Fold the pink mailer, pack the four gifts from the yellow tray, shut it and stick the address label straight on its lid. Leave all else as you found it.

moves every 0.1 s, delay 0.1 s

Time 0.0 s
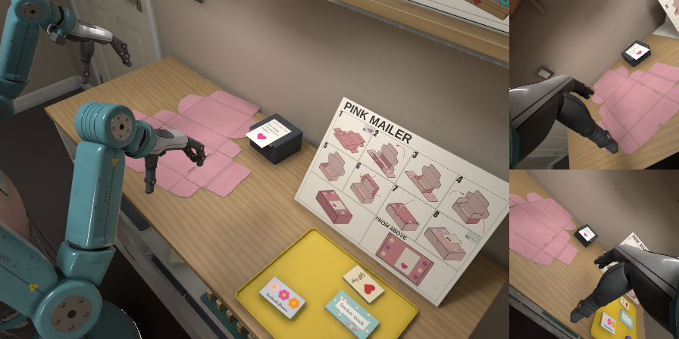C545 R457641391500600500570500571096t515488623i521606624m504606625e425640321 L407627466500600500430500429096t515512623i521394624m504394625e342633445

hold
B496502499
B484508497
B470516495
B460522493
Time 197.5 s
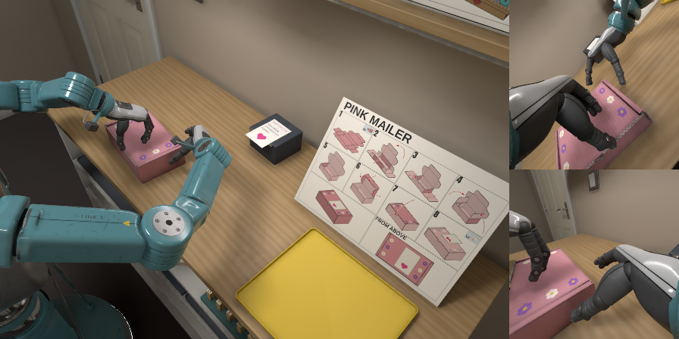C545 R446685460431567529531490595096t515488623i521604625m504607625e457646354 L419677457503600502413504451046t515507623i520447623m505445625e339658482

R499480500e483506502 L500480499e499496482
R500475499e482500503 L500475499e500491481
R501475499e483496505 L500475500e500489482
R500478500e484493506 L500478500e499488484
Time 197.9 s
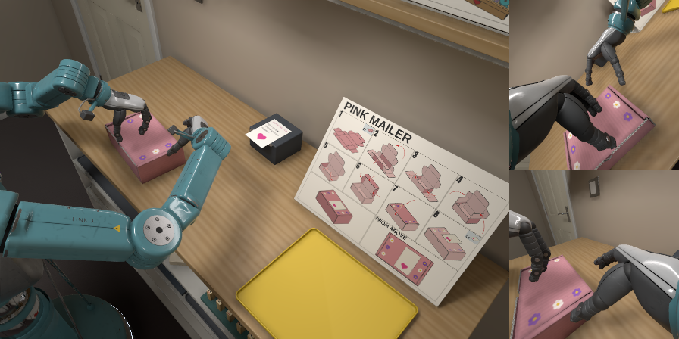C545 R445675460431566529531490595096t515488623i521604625m504607625e451647355 L419667457503600502413504451046t515507623i520447623m505445625e340656475

R500481501e484492507 L500480500e498488484
R500485501e483492508 L500485500e497490483
Re484496508 L500493501e497496484
R500500500 Le498501489
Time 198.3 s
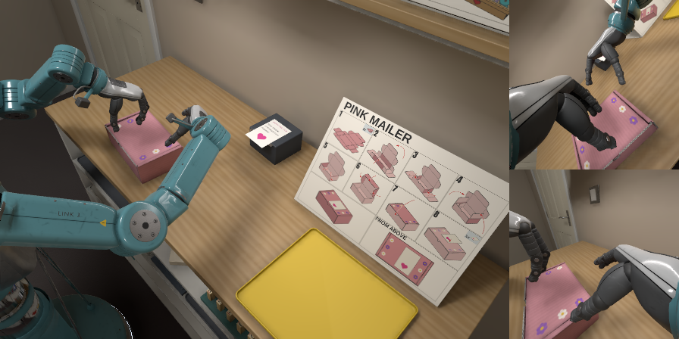C545 R446668460431566529531490595096t515488623i521604625m504607625e444644358 L419660457503600502413504451046t515507623i520447623m505445625e339651468

hold
hold
hold
hold
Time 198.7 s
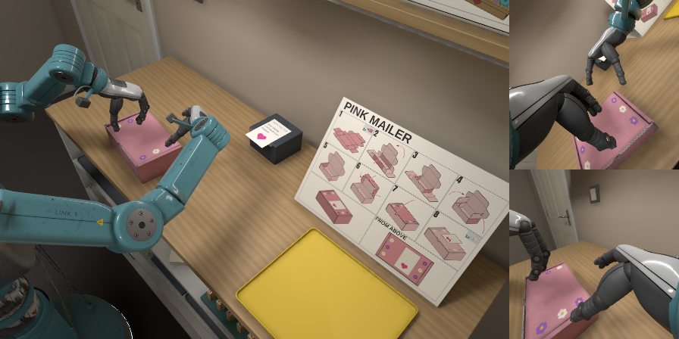C545 R446668460431566529531491595096t515488623i521604625m504607625e441644359 L419660458503600502413504451046t515507623i520447623m505445625e338652466

hold
hold
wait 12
R503499499500502498500t500504501i500499500m500499500 L499501503500503501500t500493501i500494501m500494501
R507498497500505494500t500513502i500493501m500493500 L497501506500508501500t500482501i501475502m499477500e492494514
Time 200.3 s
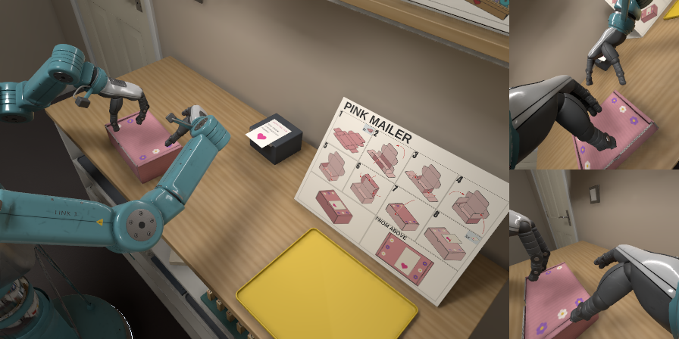C545 R446668460431567529531490595096t515488623i521604625m504607625e441644359 L419660457503600502412504452046t515507623i520447623m505445625e338651466

R511497495501509490500t500518502i500489501m500488500 L494502511501514502500t500488501i501468502m499472500e485489523
R515497494501512486500t500515501m500488500e503504479 L491503514501519503500i501473501e482490524
R518496493501514483500t500512500i500496498m500488500 L489504517500523504500m500486500
R520495493502516481500t500512500i500494499m500488500 L488505520500526504500
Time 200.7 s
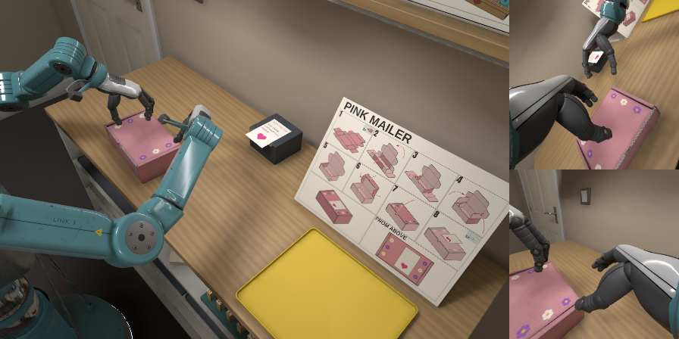C545 R451668459445575537540485590076t515504625i521592627m504596625e443645352 L417661462501600503405501469060t515494624i521418626m504419626e333648473

R521494493502517480500t500513500i500491499m500488500 L488504521500527503500
R521495493502517480500t500512500i500489500m500488500 L488504520500528504500
R521495493502517480500t500510500i500489500m500488500 L488504521501528504500
R521496493502517480500t500508500i500488500m500488500 L489505521501527504500
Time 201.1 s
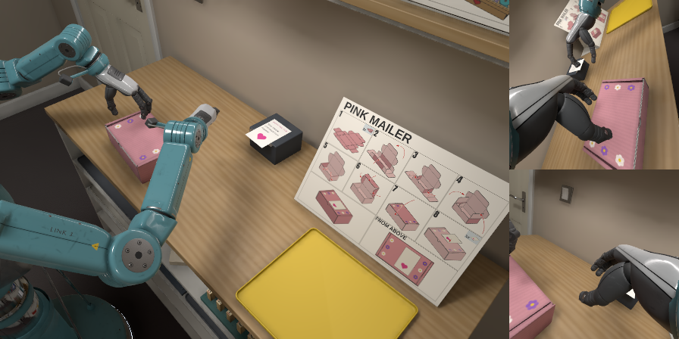C545 R462666456484585550556466576047t515519625i521582625m504580625e443647344 L411663471495600504401495514066t515494624i521413626m504413626e326644481

R521496493502517479500t500502500i500488500m500493500 L488505520501527504500
R522497494502517479500t500503500i500495500m500495500 L488505520501527504500
R522498494502517479500i500495500m500497500 L488505520501527504500
R521498494502517480500t500507498i500496499m500497499 L488504520501527504500
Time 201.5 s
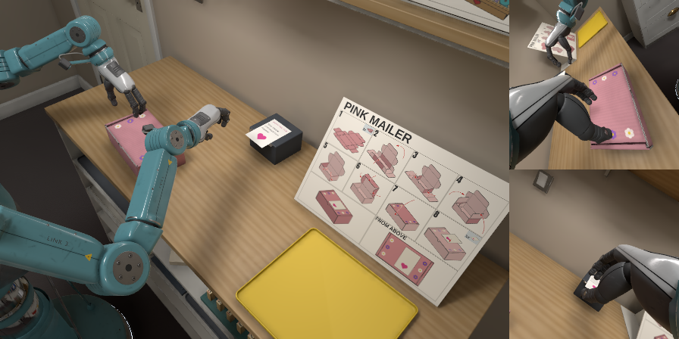C545 R471664454517583552559449562032t515524625i521570626m504571625e436654344 L406665479493599508412490547066t515494624i521413626m504413626e324639485

R518498495501515483500t500501500i500497500m500498500 L490504517501524504500
R515500496501513486500 L492503513501519503500
R511501498500509490500 L494502509501513502500
R506500499500505493500 L496502506500508501500
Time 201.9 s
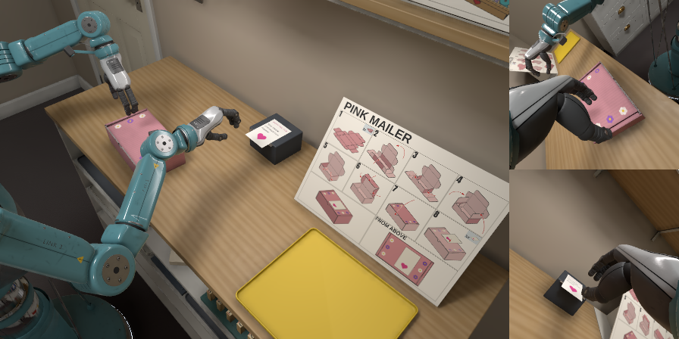C545 R481662451550573547556432547026t515527624i521568625m504568625e427661348 L402667487491599512436485575066t515494624i521413626m504413626e326634487

R503500499500503497500 L498501503500504501500
hold
hold
hold
R505511504503500496500
